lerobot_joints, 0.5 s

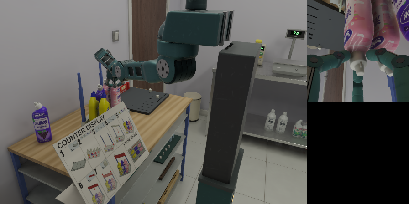R joints 27 68 33 -38 -100 -27, 633 -405 238, 39 -53 -76, 92 20 34, 32, tips 0 -24 152, 22 12 153, -21 12 152. Torso joints 734. Base. Camera -188 693 718, 41 -82 -41, -89 -46 2
{"j1.pos": 27.1, "j2.pos": 67.9, "j3.pos": 32.8, "j4.pos": -37.8, "j5.pos": -99.6, "j6.pos": -27.0, "grip.pos": 22, "thumb_x.pos": 0.0, "thumb_y.pos": -23.7, "thumb_z.pos": 152.3, "index_x.pos": 21.6, "index_y.pos": 12.5, "index_z.pos": 152.6, "middle_x.pos": -21.4, "middle_y.pos": 12.3, "middle_z.pos": 152.3, "t1.pos": 733.9, "forward.pos": 0.0, "left.pos": 0.0, "turn_left.pos": 0.0}

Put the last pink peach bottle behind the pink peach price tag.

{"j1.pos": 27.0, "j2.pos": 67.8, "j3.pos": 33.1, "j4.pos": -37.8, "j5.pos": -99.8, "j6.pos": -27.1, "grip.pos": 6, "thumb_x.pos": 0.0, "thumb_y.pos": 1.4, "thumb_z.pos": 140.6, "index_x.pos": -7.8, "index_y.pos": -4.9, "index_z.pos": 135.3, "middle_x.pos": 7.7, "middle_y.pos": -4.3, "middle_z.pos": 135.1, "t1.pos": 733.9, "forward.pos": -0.1, "left.pos": 0.0, "turn_left.pos": 0.0}
